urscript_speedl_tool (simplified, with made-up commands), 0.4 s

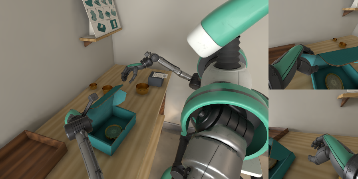R -52 449 843, -39 75 -53, -89 -15 43, 32, tips 15 23 125, 21 70 125, 4 70 126, -12 70 122, -27 73 109. L -217 453 497, 19 76 62, 89 12 -43, 32, tips 15 -24 124, 21 -72 125, 4 -71 125, -12 -76 122, -28 -72 109. Base. Camera 628, -1 52 85, 100 1 0

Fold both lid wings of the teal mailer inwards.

right: speedl(in_tool([0.000, 0.000, 0.000, 0.00, 0.00, 0.00]), a=5)
right: rq_move(172)
right: set_thumb([0.000, 0.000, 0.000])
right: set_index([0.000, 0.000, 0.000])
right: set_middle([0.000, 0.000, 0.000])
right: set_ring([0.000, 0.000, 0.000])
right: set_little([0.000, 0.000, 0.000])
left: speedl(in_tool([0.000, 0.000, 0.000, 0.00, 0.00, 0.00]), a=5)
left: rq_move(122)
left: set_thumb([0.000, 0.000, 0.000])
left: set_index([0.000, -0.026, -0.002])
left: set_middle([-0.002, -0.028, 0.000])
left: set_ring([0.001, -0.036, -0.002])
left: set_little([0.000, 0.000, 0.000])
set_base([0.000, 0.000, 0.000])
